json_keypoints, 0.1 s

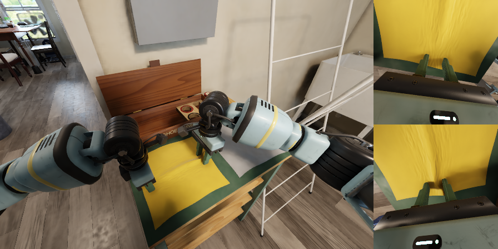R 545 -88 14, -4 9 -99, 91 42 0, 33. L 462 94 14, 4 -9 -99, -90 -43 0, 34. Base. Head -4 40. Camera 221 -7 443, 76 -6 -64, -8 -100 0
{"right": {"points": [550.0, -99.1, 133.8, 521.1, -98.8, 14.4, 568.9, -76.7, 14.5]}, "left": {"points": [456.6, 104.3, 133.8, 437.6, 82.1, 14.4, 486.3, 105.0, 14.5]}, "base": [0.0, 0.0, 0.000], "head": [-0.076, 0.701]}

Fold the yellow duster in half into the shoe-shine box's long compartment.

{"right": {"points": [551.7, -99.4, 130.8, 525.8, -97.6, 11.3, 567.9, -78.2, 11.5]}, "left": {"points": [457.6, 105.2, 130.4, 441.9, 84.6, 10.9, 484.2, 104.5, 11.1]}, "base": [0.2, -0.1, 0.001]}
